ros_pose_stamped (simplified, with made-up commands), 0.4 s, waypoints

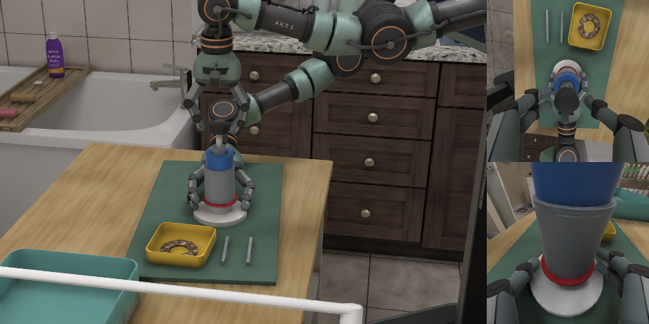R 659 46 34, 33 85 -41, 94 -32 10, 84, tips 0 -51 146, 12 50 146, -12 50 146. L 661 48 208, 0 0 -100, 91 -40 0, 48, tips 0 33 146, 12 -32 146, -12 -32 146. Base. Camera 1071 1344 757, -30 -85 -42, -94 34 0
right_pose: {position: {x: 0.6593, y: 0.0464, z: 0.0343}, orientation: {x: -0.664, y: -0.513, z: -0.465, w: 0.282}}
right_gripper: {position: 0.0838}
right_thumb: {thumb_x: 0.0000, thumb_y: -0.0510, thumb_z: 0.1455}
right_index: {index_x: 0.0115, index_y: 0.0497, index_z: 0.1464}
right_middle: {middle_x: -0.0115, middle_y: 0.0501, middle_z: 0.1465}
left_pose: {position: {x: 0.6615, y: 0.0477, z: 0.2077}, orientation: {x: 0.838, y: 0.546, z: 0.000, w: 0.002}}
left_gripper: {position: 0.0475}
left_thumb: {thumb_x: 0.0000, thumb_y: 0.0330, thumb_z: 0.1456}
left_index: {index_x: 0.0115, index_y: -0.0316, index_z: 0.1461}
left_middle: {middle_x: -0.0115, middle_y: -0.0317, middle_z: 0.1464}
base: {forward: 0.0000, left: 0.0000, turn_left: 0.000}

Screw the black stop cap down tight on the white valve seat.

right_pose: {position: {x: 0.6573, y: 0.0455, z: 0.0248}, orientation: {x: -0.666, y: -0.516, z: -0.462, w: 0.277}}
right_gripper: {position: 0.0835}
right_thumb: {thumb_x: 0.0000, thumb_y: -0.0512, thumb_z: 0.1450}
right_index: {index_x: 0.0115, index_y: 0.0506, index_z: 0.1466}
right_middle: {middle_x: -0.0115, middle_y: 0.0492, middle_z: 0.1468}
left_pose: {position: {x: 0.6632, y: 0.0476, z: 0.2047}, orientation: {x: 0.849, y: 0.529, z: -0.001, w: 0.001}}
left_gripper: {position: 0.0290}
left_thumb: {thumb_x: 0.0000, thumb_y: 0.0184, thumb_z: 0.1427}
left_index: {index_x: 0.0115, index_y: -0.0210, index_z: 0.1452}
left_middle: {middle_x: -0.0115, middle_y: -0.0205, middle_z: 0.1450}
base: {forward: 0.0001, left: 0.0001, turn_left: 0.000}
